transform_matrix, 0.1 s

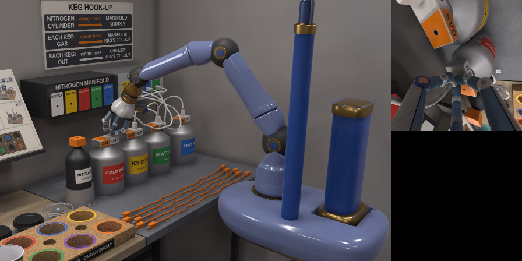R 686 126 232, 50 6 -86, -56 79 -27, 9, tips 0 -16 146, 4 2 142, -14 8 146. Base. Camera -568 1346 702, 56 -79 -26, -81 -58 2
matrix: -0.662 -0.559 0.500 0.686 -0.616 0.785 0.062 0.126 -0.427 -0.267 -0.864 0.232; gripper: 0.009; thumb: 0.000 -0.016 0.146; index: 0.004 0.002 0.142; middle: -0.014 0.008 0.146
base: 0.000 0.000 0.000

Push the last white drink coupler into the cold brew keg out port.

matrix: -0.663 -0.559 0.497 0.686 -0.616 0.785 0.062 0.126 -0.425 -0.266 -0.865 0.234; gripper: 0.012; thumb: 0.000 -0.018 0.146; index: 0.007 0.003 0.142; middle: -0.016 0.008 0.145
